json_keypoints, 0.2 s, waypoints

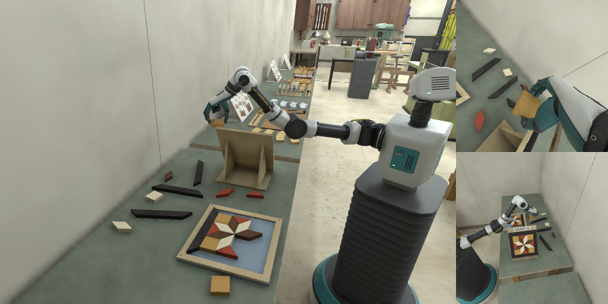R 496 -680 348, 1 0 -100, 69 -72 0, 53, tips 15 13 124, 23 80 125, 6 81 125, -10 42 56, -22 42 51. Base. Camera 1295 148 745, -65 -62 -43, -69 72 1
{"arm": {"points": [495.3, -680.9, 467.9, 471.0, -654.1, 347.9, 521.0, -706.7, 347.9], "thumb": [15.1, 12.9, 124.3], "index": [23.5, 80.3, 125.0], "middle": [6.2, 80.6, 125.2], "ring": [-9.9, 42.1, 56.1], "little": [-22.0, 42.2, 50.9]}, "base": [0.0, 0.0, 0.000]}

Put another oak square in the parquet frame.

{"arm": {"points": [500.7, -673.2, 470.9, 480.9, -652.4, 350.9, 521.0, -694.4, 351.0], "thumb": [16.0, 27.8, 122.5], "index": [22.8, 71.6, 124.1], "middle": [6.1, 73.2, 124.0], "ring": [-10.4, 41.6, 56.7], "little": [-21.6, 42.2, 50.8]}, "base": [12.5, 22.7, 0.076]}
